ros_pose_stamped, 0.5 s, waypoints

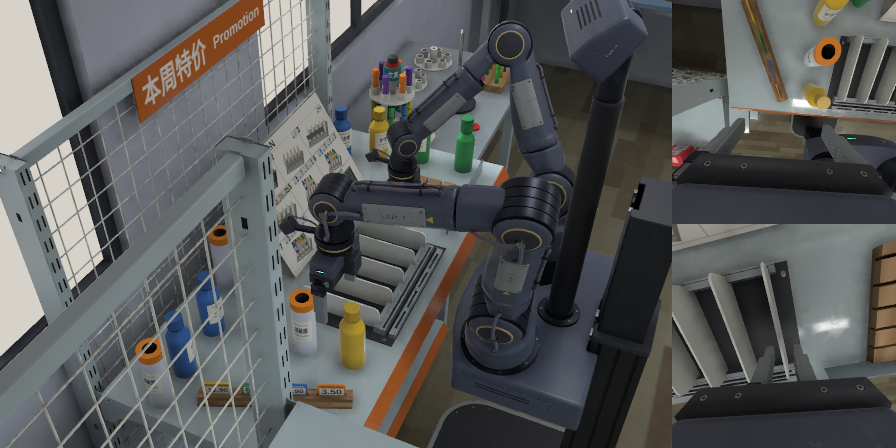R 401 -150 94, 0 0 -100, -11 -99 0, 26. L 335 346 291, 0 0 -100, 0 -100 0, 110. Base. Camera -113 1234 1278, 35 -69 -64, -90 -43 -2
right_pose: {position: {x: 0.4012, y: -0.1497, z: 0.0943}, orientation: {x: -0.998, y: 0.055, z: -0.001, w: 0.001}}
right_gripper: {position: 0.0263}
left_pose: {position: {x: 0.3347, y: 0.3462, z: 0.2910}, orientation: {x: 1.000, y: 0.000, z: -0.001, w: 0.000}}
left_gripper: {position: 0.1100}
base: {forward: 0.0000, left: 0.0000, turn_left: 0.000}

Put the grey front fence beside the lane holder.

right_pose: {position: {x: 0.3572, y: -0.2063, z: 0.1156}, orientation: {x: -0.925, y: 0.380, z: -0.001, w: 0.000}}
left_pose: {position: {x: 0.3347, y: 0.3456, z: 0.2912}, orientation: {x: 1.000, y: 0.000, z: 0.000, w: -0.002}}
base: {forward: -0.0001, left: 0.0002, turn_left: 0.001}
